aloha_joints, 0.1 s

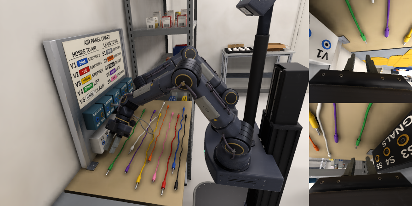R joints -22 45 -3 76 -60 77 110, 590 -202 944, 23 -61 -76, 93 36 -1, 30. L joints -16 37 -9 86 -67 65 107, 585 303 945, 29 64 -71, -91 41 -1, 30. Torso joints 431. Base. Camera 212 873 1441, 24 -88 -42, -97 -23 -7
[-0.278, 0.647, -0.153, 1.502, -1.169, 1.138, 1.873, 0.27, -0.378, 0.782, -0.050, 1.329, -1.041, 1.344, 1.919, 0.27, 0.431, 0.000, 0.000, 0.000]

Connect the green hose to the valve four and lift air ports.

[-0.275, 0.677, -0.162, 1.485, -1.158, 1.155, 1.904, 0.27, -0.371, 0.804, -0.059, 1.314, -1.027, 1.350, 1.954, 0.27, 0.431, 0.000, 0.000, 0.000]
